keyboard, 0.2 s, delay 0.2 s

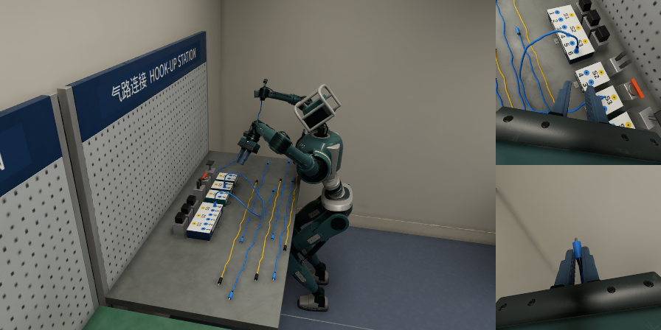R 116 740 2614, -3 33 94, 100 -3 5, 12. L -16 867 1789, -45 77 -46, -70 2 72, 24. Base. Camera 1101, 1 44 90, 100 -3 0

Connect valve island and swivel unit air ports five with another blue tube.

R> d17 r35 w3 i3 e2 x12
